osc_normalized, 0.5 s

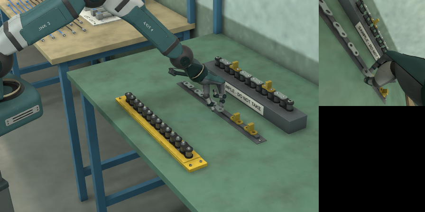R 646 -343 53, -4 -25 -97, 98 -21 1, 9, tips 15 30 124, 15 64 126, 7 44 63. Base. Camera -571 -1299 950, 61 62 -50, 69 -72 -5

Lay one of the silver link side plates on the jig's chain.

[-0.710, -0.083, 0.120, -0.191, 0.045, 0.027, 1.00, 0.000, 0.000, 0.000, 0.000, 0.000, 0.000, 0.000, 0.000, 0.000, 0.000, 0.000, 0.000]
